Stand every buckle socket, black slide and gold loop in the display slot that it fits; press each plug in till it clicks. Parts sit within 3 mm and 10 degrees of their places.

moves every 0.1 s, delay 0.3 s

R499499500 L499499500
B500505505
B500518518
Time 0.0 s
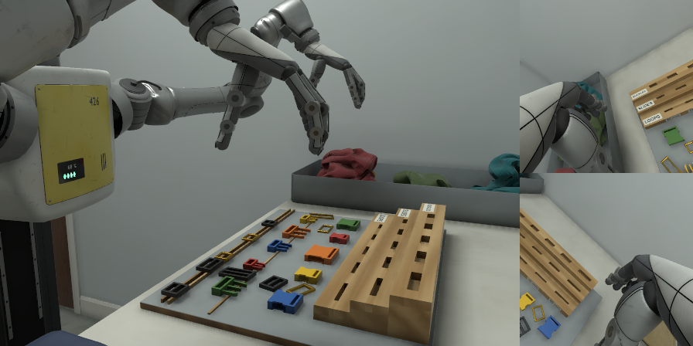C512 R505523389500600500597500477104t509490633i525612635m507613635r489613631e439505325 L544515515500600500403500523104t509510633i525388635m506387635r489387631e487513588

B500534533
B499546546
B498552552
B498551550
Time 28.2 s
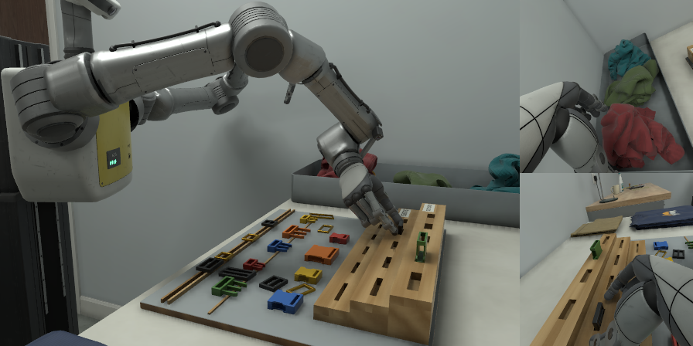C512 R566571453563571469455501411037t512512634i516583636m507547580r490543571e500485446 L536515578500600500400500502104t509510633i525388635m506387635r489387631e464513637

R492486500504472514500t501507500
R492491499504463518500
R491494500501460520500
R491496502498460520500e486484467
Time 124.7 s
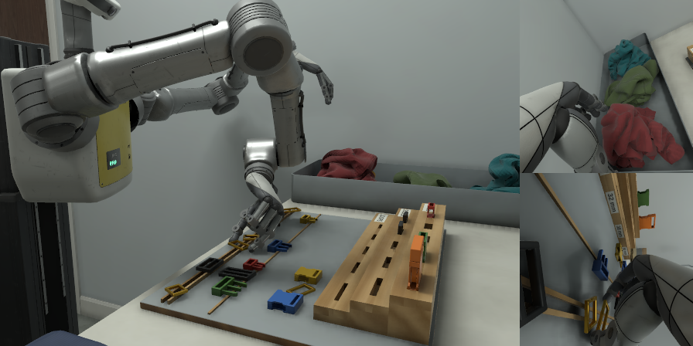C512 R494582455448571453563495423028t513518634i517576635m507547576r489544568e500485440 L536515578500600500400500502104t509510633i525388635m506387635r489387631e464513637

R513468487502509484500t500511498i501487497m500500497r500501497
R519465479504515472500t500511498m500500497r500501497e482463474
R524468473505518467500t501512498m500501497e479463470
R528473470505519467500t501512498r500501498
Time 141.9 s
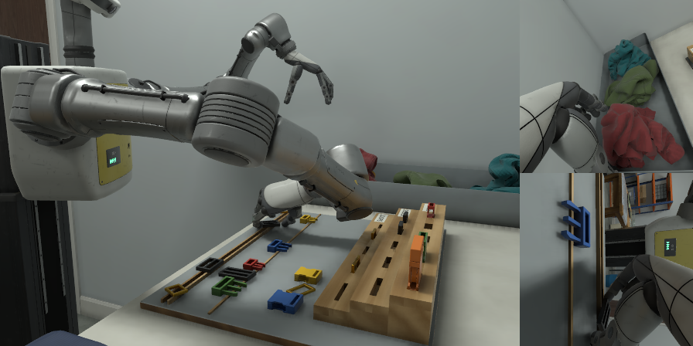C512 R507582485482571568402495479030t513517634i516579635m507547580r489544571e493518396 L536515578500600500400500502104t509510633i525388635m506387635r489387631e464513637

Rt501505500i500495500
Rt500503500i500497500
Rt500507499i501493499m500500498r500500498
Rt501511498i502489497m500500496r500500497
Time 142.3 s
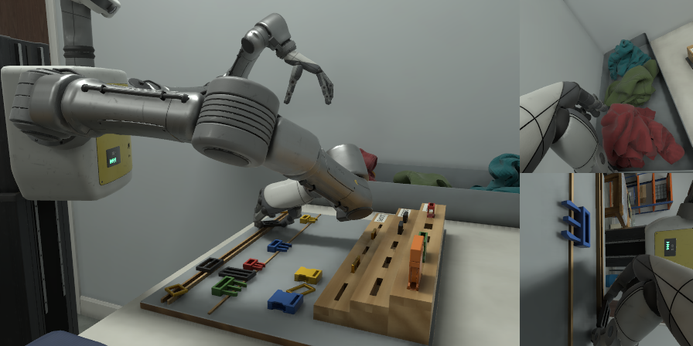C512 R507582485482571568402495479025t514521634i516576635m507547580r489544571e493518396 L536515578500600500400500502104t509510633i525388635m506387635r489387631e464513637

Rt501511498r500500497
R501491498t501513498i502487497m500500497r500500497
R504478495500499499500t501513498m500500497r500500497
R509467489494496495500t501513498m500500497r500500497
R516463484485491488500t501513497i501488497m500500497r500500497
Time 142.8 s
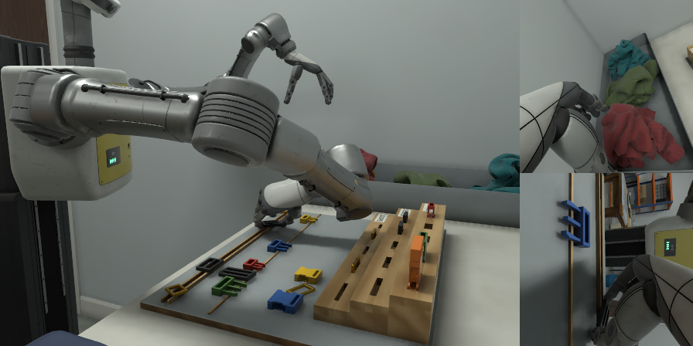C512 R507582485482571568402495479023t514522634i517574635m507547577r489544569e493518396 L536515578500600500400500502104t509510633i525388635m506387635r489387631e464513637

R523464478478487482500t501513497m500500497r500501497
R528468474476486481500t501513498m500500497r500501497
R531473470476487481500t501513498m500500497r500501497
R533478467477488482500t501513498m500500497e501461526
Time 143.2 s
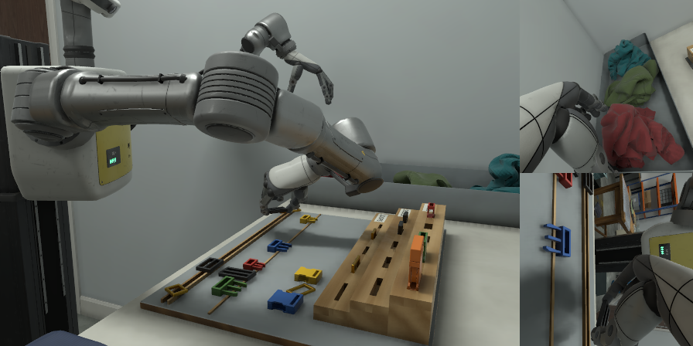C512 R512571481484578560404501473023t514522634i517574635m507547573r489544565e493507397 L536515577500600500400500502104t509510633i525388635m506387635r489387631e464513637

R534482465477488482500e499465525
R535486464478488482500t501513498m500501498r499501499
R535490464477488482500
R535495463477488482500
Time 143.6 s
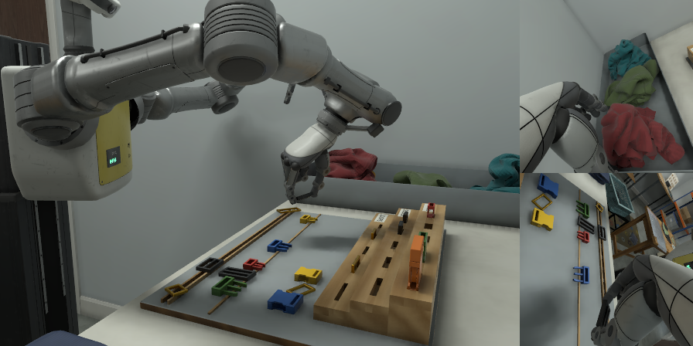C512 R526561468500595530413514453023t514522634i517574635m507547569r489545561e494487406 L536515578500600500400500502104t509510633i525388635m506387635r489387631e464513637

R534499464476487481500
R532504465475486481500
R529510468474486480500
R525517471473485478500
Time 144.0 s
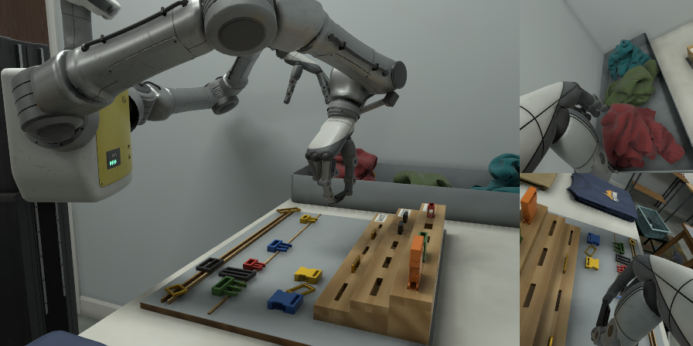C512 R542557452522598502427518434023t514522634i517574635m507548568r488546561e493478413 L536515578500600500400500502104t509510633i525388635m506387635r489387631e464513637

R519521479476487480500
R511523488484491486500
R504518494491495493500
R500509497496497497500
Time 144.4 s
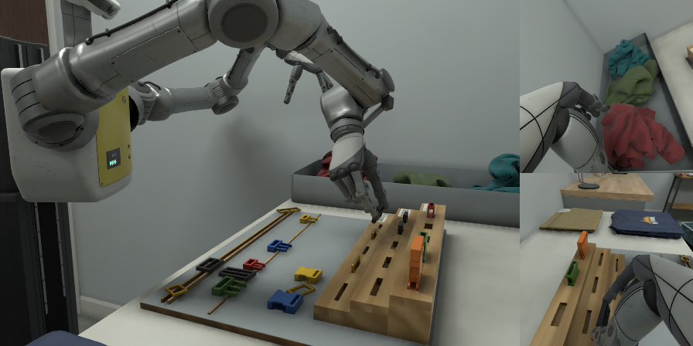C512 R556560438551583476446509416023t514522634i517574635m507548567r488546561e494475420 L536515578500600500400500502104t509510633i525388635m506387635r489387631e464513637

hold
hold
hold
R500502499501501500500
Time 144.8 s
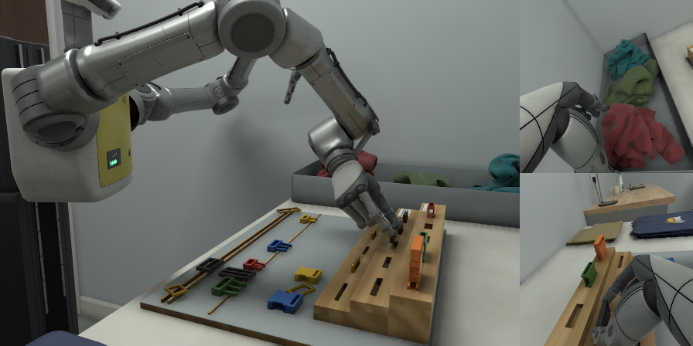C512 R560567434564571470455502411023t514522634i517574635m507548567r488546561e496478426 L536515578500600500400500502104t509510633i525388635m506387635r489387631e464513637

R501505498502502500500
R501506498
R499506499
R499507500
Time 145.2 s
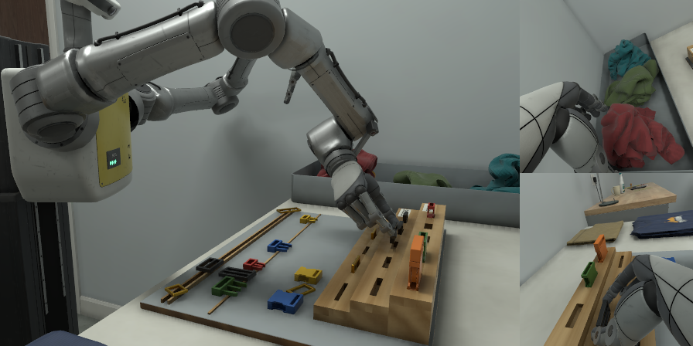C512 R560567434564571470455502411023t514522634i517574635m507548567r488546561e496479426 L535515578500600500400500502104t509510633i525388635m506387635r489387631e464513637

R499509500
R499506499
hold
hold
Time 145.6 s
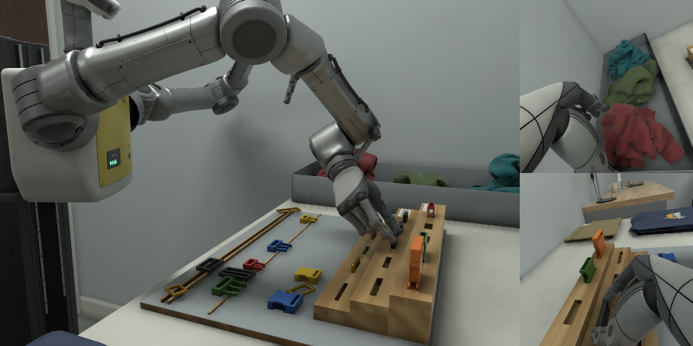C512 R560570434563571470454503411023t514522634i517574635m507548567r488546561e497481426 L536515578500600500400500502104t509510633i525388635m506387635r489387631e464513637

Rt501507499i501494499
Rt500501500i500500501
Rt500499500i500501500
hold
Rt500498500i500500499
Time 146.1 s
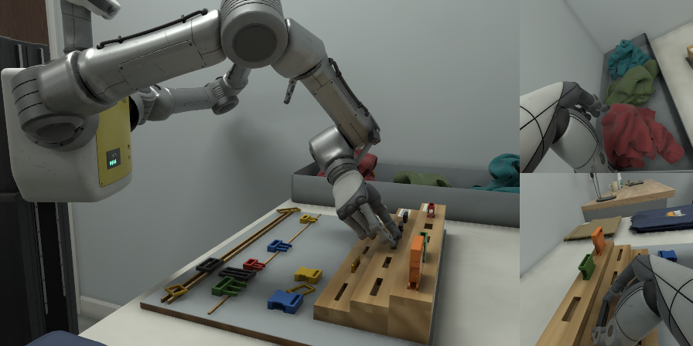C512 R560572434564571470454504411023t514522634i517574635m507548567r488546561e498482426 L535515578500600500400500502104t509510633i525388635m506387635r489387631e464513637

Ri500501500
Rt499494500i500505500m500500501r500500501
Rt498490500i500511500m500499506r500498505
Rt498485500i500512500m500498508r501497507
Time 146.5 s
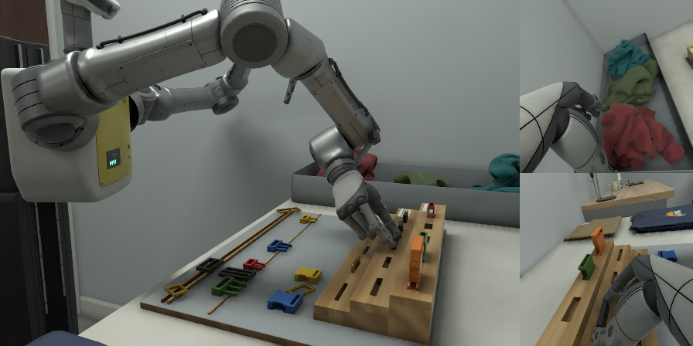C512 R560572434564571470454504411025t514521634i517577636m507548567r488546561e497482426 L535515578500600500400500502104t509510633i525388635m506387635r489387631e464513637

Rt497482499i500512500m500498508r501498507
Rt497480498i500510500m499500506r501500505
Rt498483498i500506500m499501504r500500504
Rm500501503
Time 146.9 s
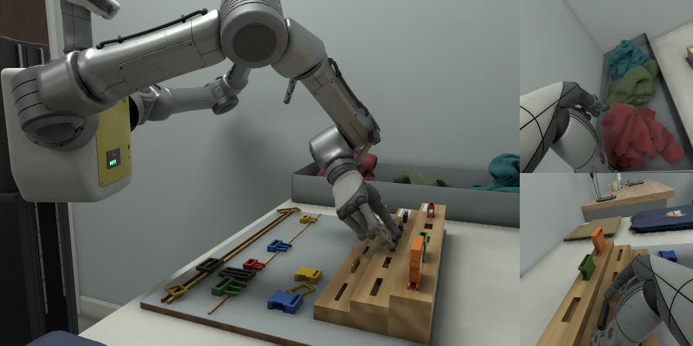C512 R560572434564571470454504411035t513516634i517586636m507547573r489544565e497482426 L535515578500600500400500502104t509510633i525388635m506387635r489387631e464513637

Rt500497500
Rt501506501
Rt501508502
Rt501508501
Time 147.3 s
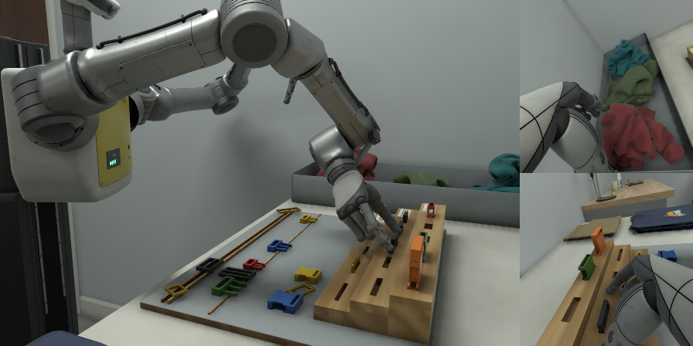C512 R560572434564571470454504411059t510497632i517595636m506547579r489543571e497482426 L536515578500600500400500502104t509510633i525388635m506387635r489387631e464513637

Rt501505501i500499500
Rt500508501i500494500m500500499r500500499
Rt500513501i500489500m500500496r500500497
Rt500514501i500489500
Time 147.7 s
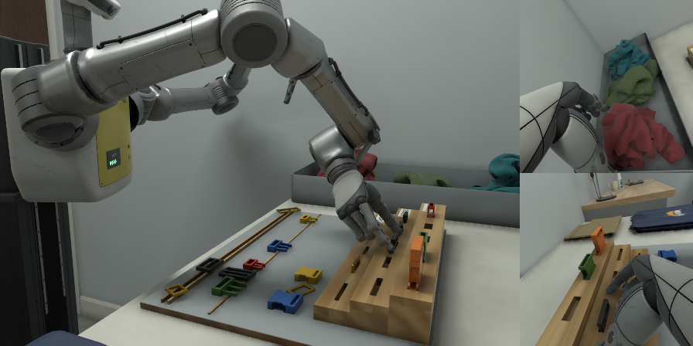C512 R561572434564571470454504411056t510499633i517596636m507547580r489543571e497482426 L535515578500600500400500502104t509510633i525388635m506387635r489387631e464513637

Rt501503500i500506500m500500502r500500501
hold
R498500499t500497499
R495497501t500497499
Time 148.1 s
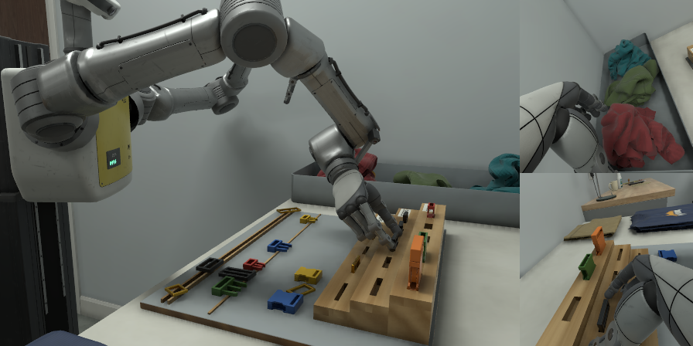C512 R561572434564571470454504411041t512509635i517585636m507547576r489543569e497482426 L535515578500600500400500502104t509510633i525388635m506387635r489387631e464513637

R490492503e499494505
R488482507t500499500e496486505
R489473512
R489471521503503506500
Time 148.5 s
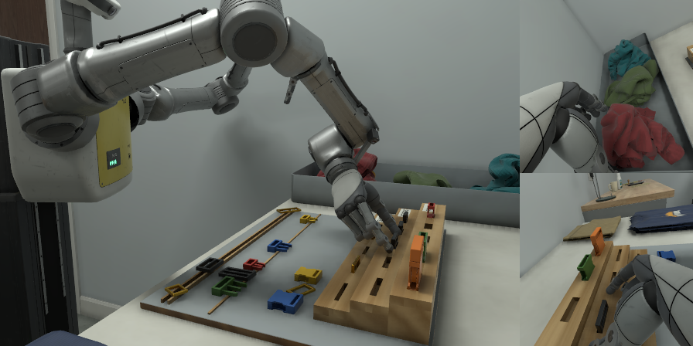C512 R559571434563571470454504411050t511506634i517596636m507547580r489543571e497481426 L536515577500600500400500502104t509510633i525388635m506387635r489387631e464513637

R486473533509509516500
R483480543514512523500t500501500
R481488549516513525500
R479494551516513524500
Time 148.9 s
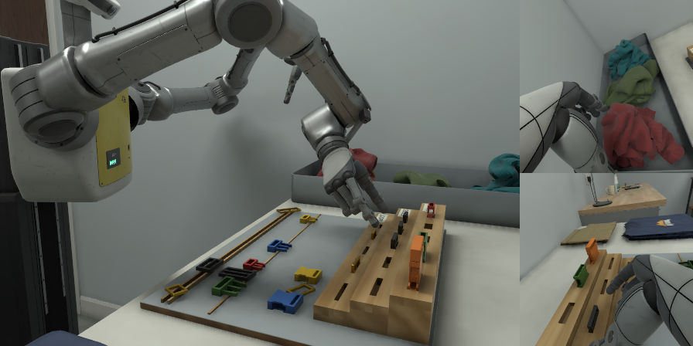C512 R554561442558576470451503413050t511505634i517596636m507547580r489543571e495474428 L535515578500600500400500502104t509510633i525388635m506387635r489387631e464513637

R478499551517512522500e509518525
R477503551518512520500e508518524
R477505552518512519500e507521521
R477508551519512518500e508524518
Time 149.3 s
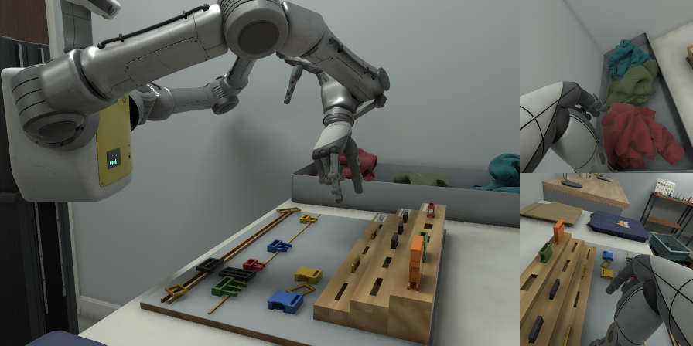C512 R544557463523595481435501424050t511506634i517596636m507547580r489543571e497478434 L536515578500600500400500502104t509510633i525388635m506387635r489387631e464513637

R477512550520512517500e508529512
R477515548522513517500
R477518546524513517500
R479522542526514517500
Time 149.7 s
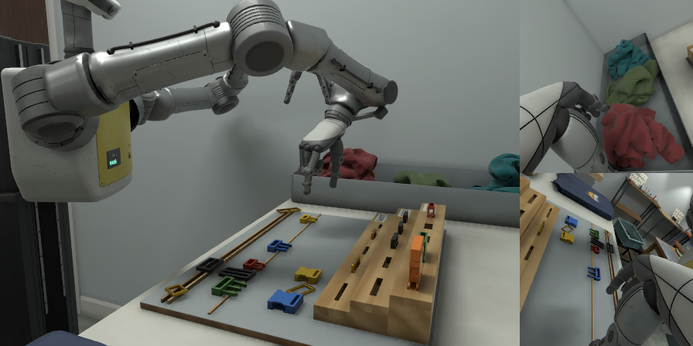C512 R534560486495600504423499437050t511506634i517596636m507547580r489543571e500485443 L536515578500600500400500502104t509510633i525388635m506387635r489387631e464513637

R480526537529516516500
R484527528527516514500
R490524515522513511500
R495517506515508507500
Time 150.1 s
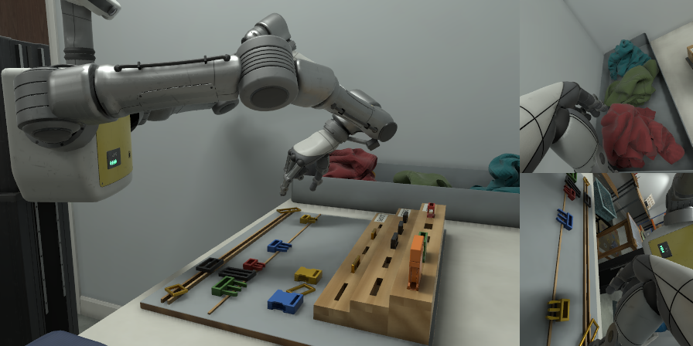C512 R524567506475589539412497452050t511506634i517596636m507547580r489543571e503500442 L536515578500600500400500502104t509510633i525388635m506387635r489387631e464513637

R498508501
hold
hold
hold
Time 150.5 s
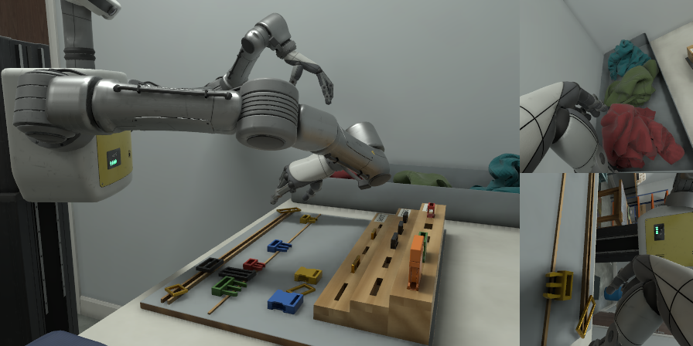C512 R520575514472571564407495465050t511506634i517596636m507547580r489543571e503517432 L536515577500600500400500502104t509510633i525388635m506387635r489387631e464513637

hold
hold
R498500499
hold
hold
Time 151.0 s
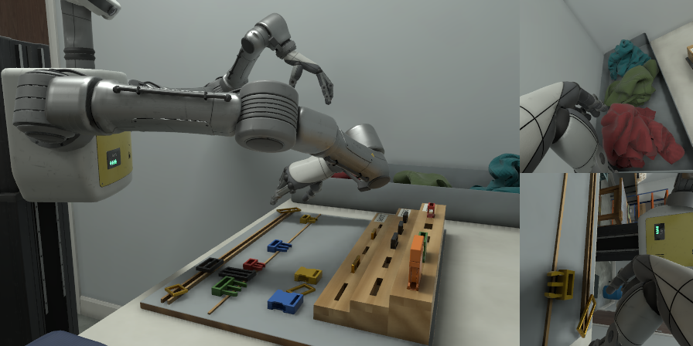C512 R520575514472571565406495465050t511506634i517596636m507547580r489543571e503518431 L536515578500600500400500502104t509510633i525388635m506387635r489387631e464513637

hold
R500508499
R500516500501499500500
R500517500
R499511500
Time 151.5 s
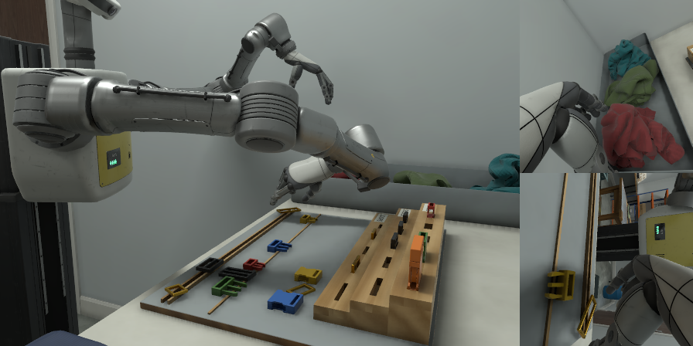C512 R520576514472571565406495465050t511506634i517596636m507547580r489543571e503518431 L536515578500600500400500502104t509510633i525388635m506387635r489387631e464513637

R498505499
R498501499
hold
hold
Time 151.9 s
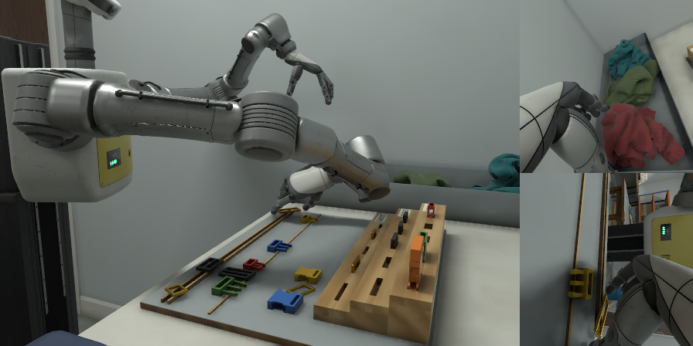C512 R520582514471570565407495464050t511506634i517596636m507547580r489543571e503523433 L536515578500600500400500502104t509510633i525388635m506387635r489387631e464513637

hold
hold
R499498500
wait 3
Rt501504500i500498500
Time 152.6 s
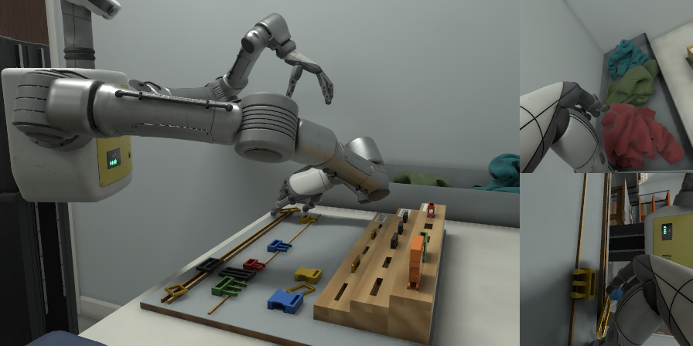C512 R520582514471570565407495464050t511506634i517596636m507547580r489543571e503523433 L536515578500600500400500502104t509510633i525388635m506387635r489387631e464513637

Rt501505501i500496500
Rt501505501
Rt501504500i500496500
Ri499496500
Ri499496500
Rt501502500i500496500
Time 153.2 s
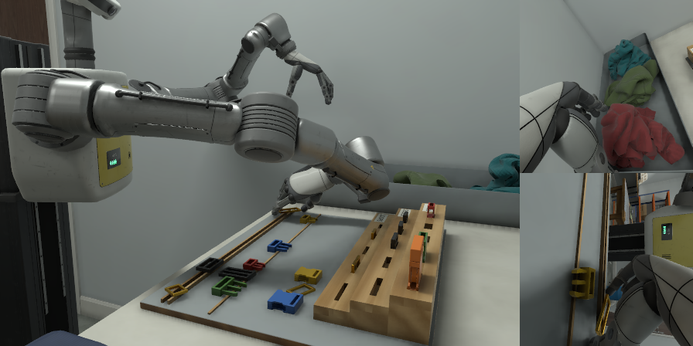C512 R520582514471570565407495464043t512511634i517592636m507547580r489543571e503523433 L536515578500600500400500502104t509510633i525388635m506387635r489387631e464513637

Rt500503500i500496500
Ri500495500
Rt499499500i500499500
Rt500503500i501495500m500500499r500500499
Rt500509499i501491499m500500496r500500497
Rt500511499i501489499
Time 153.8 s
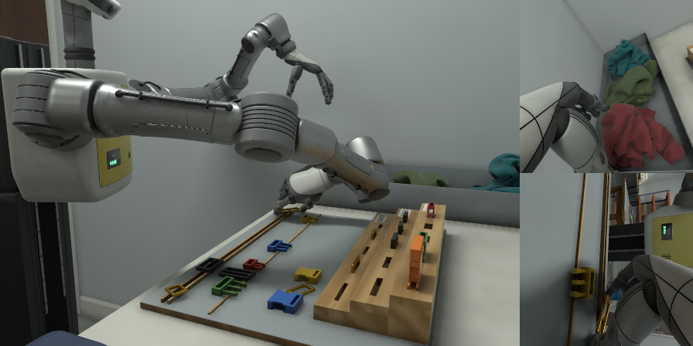C512 R520582514471570565407495464037t513514634i516586636m507547580r489543571e503523433 L536515578500600500400500502104t509510633i525388635m506387635r489387631e464513637

Rt500511499m500500496r500500497
R499497499t501513499i501488499m500500497r500500497
R499494499t501513499m500500497r500500497
R499488495t501512499i501488498m500500497r500500497
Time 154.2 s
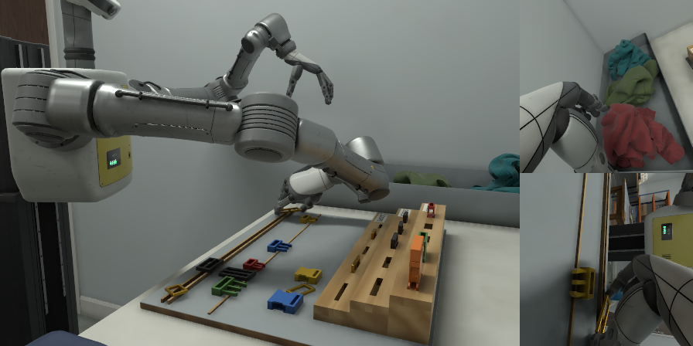C512 R520582514471570565407495464036t513514634i516585636m507547577r489543568e503523433 L536515578500600500400500502104t509510633i525388635m506387635r489387631e464513637

R499480489499500499500t501512499m500500497r500501497e500486492
R500473478495498495500t501512499m500500497r500501497e500471487
R500469465487493488500t501512499i501489499m500500497e498453487
R501470455482491483500t501512499m500500497r500501498e495445486
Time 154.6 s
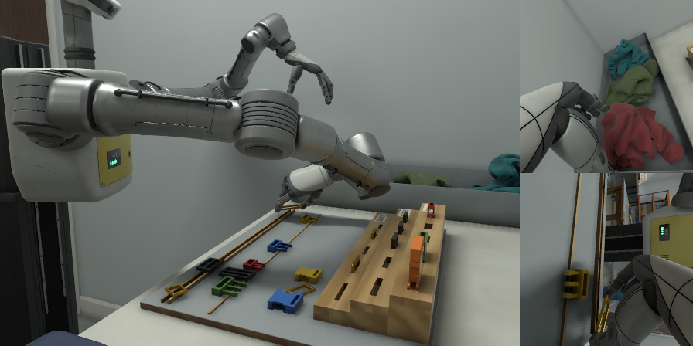C512 R520579513472571565407495464036t513514634i516584636m507547573r489543565e503521432 L536515578500600500400500502104t509510633i525388635m506387635r489387631e464513637

R502473449482490483500t501513499m500501497
R502479444482491484500t501512499r500501499
R502483441483492485500t501512499r500502499
R502487440484492486500t501512499
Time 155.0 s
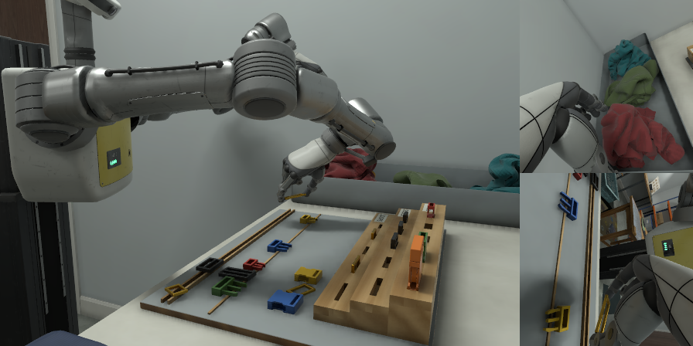C512 R522568497481585549410506456036t513514634i517585636m507547569r489545562e502503425 L536515578500600500400500502104t509510633i525388635m506387635r489387631e464513637

R501489439484492487500t501512499e484469480
R501491439484492487500e483471480
R502493439484493487500e482475479
R502495438484493487500e482479479
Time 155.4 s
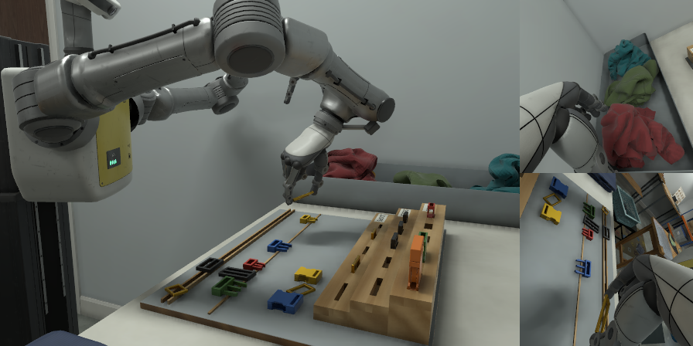C512 R524562472497596527418513444036t513515634i517585636m507548568r489547560e496486414 L536515578500600500400500502104t509510633i525388635m506387635r489387631e464513637

R502498438484493487500e481482479
R501500439484492486500e481485480
R501502439484492486500e482488480
R501504439483492485500e484491482
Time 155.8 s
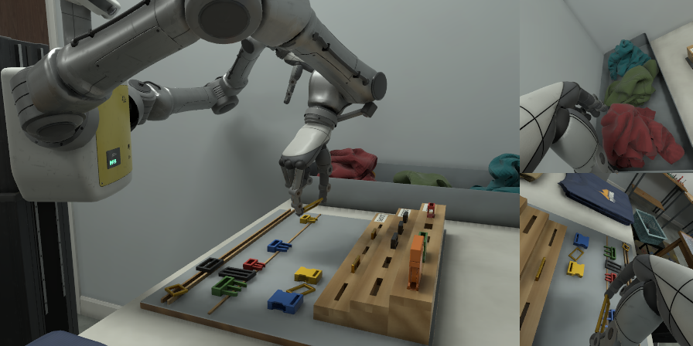C512 R526560446515599507428515433036t513515634i517585636m507548568r489547560e488475404 L536515578500600500400500502104t509510633i525388635m506387635r489387631e464513637

R501508440482492484500e487494485
R501514443480491482500e492499491
R500519447478490481500e500510492
R499522459480491483500e506520492
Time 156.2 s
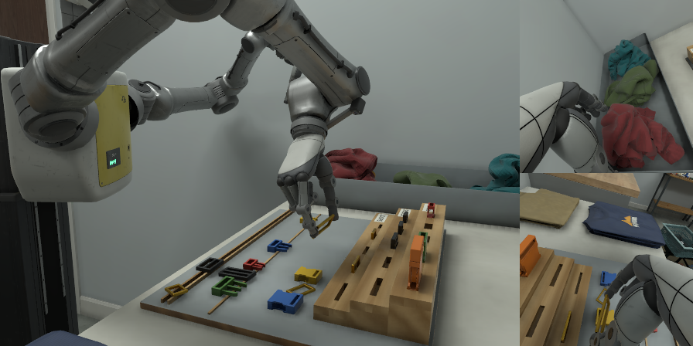C512 R528561420536593488439514422036t513515634i517585636m507548568r489547560e479469394 L535515578500600500400500502104t509510633i525388635m506387635r489387631e464513637

R499523475486493487500
R499519487492496492500
hold
R499501499498500499500
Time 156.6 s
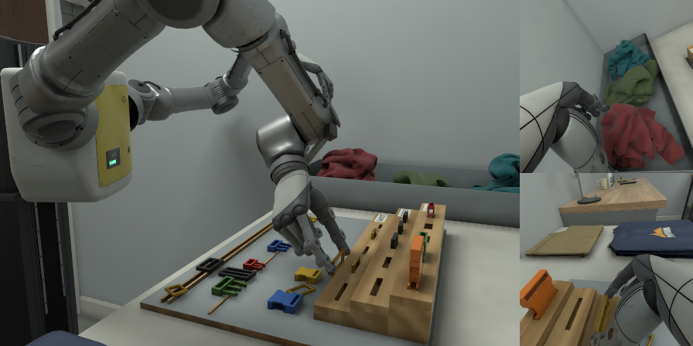C512 R530569400560575472453505412036t513515634i517585636m507548568r489547560e477471389 L535515577500600500400500502104t509510633i525388635m506387635r489387631e464513637

hold
hold
R500503501500501499500
R501505502500501498500
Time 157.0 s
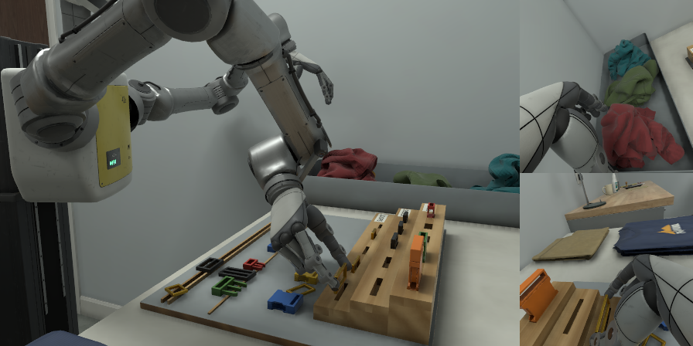C512 R530572398564571470455503411036t513515634i517585636m507548568r489547560e480475390 L536515578500600500400500502104t509510633i525388635m506387635r489387631e464513637

R501506501
R499506500
R498506500
R499506500
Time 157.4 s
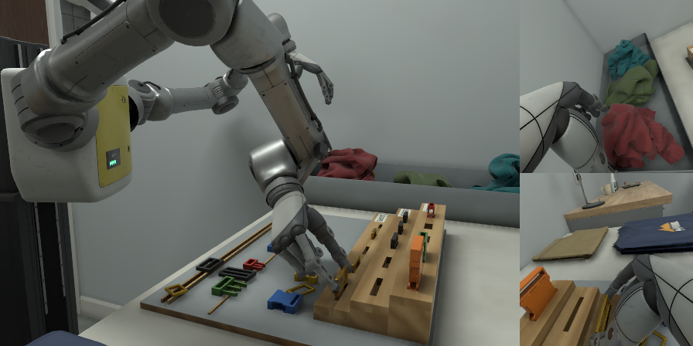C512 R531573399565570469454503411036t513515634i517585636m507548568r489547560e481477391 L536515577500600500400500502104t509510633i525388635m506387635r489387631e464513637

R499504499
hold
R499501499
hold
